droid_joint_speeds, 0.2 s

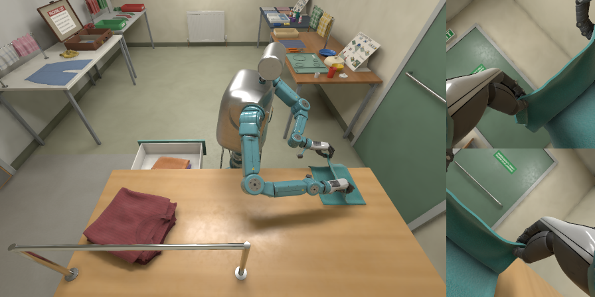R joints 24 57 -30 100 24 -9 33, 598 -310 905, 63 22 -75, 70 26 67, 0, tips 17 42 123, 20 56 124, 4 53 123. L joints 69 -6 -99 87 -17 -101 99, 530 -88 907, 67 7 -74, -74 -7 -67, 0, tips 15 -40 123, 21 -54 125, 4 -54 125. Torso joints 279. Base. Camera 175 -1023 1793, -21 66 -72, 96 29 -1

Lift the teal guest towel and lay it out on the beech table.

[-0.29, -0.06, 0.19, -0.02, -0.10, 0.18, -0.01, 1.00, 0.000, 0.000, 0.000, 0.000, 0.000, 0.000, 0.000, 0.000, 0.000, -0.21, -0.06, 0.01, -0.09, -0.24, 0.00, -0.02, 1.00, 0.000, 0.000, 0.000, 0.000, 0.000, 0.000, 0.000, 0.000, 0.000, -0.004, 0.000, 0.000, 0.00]
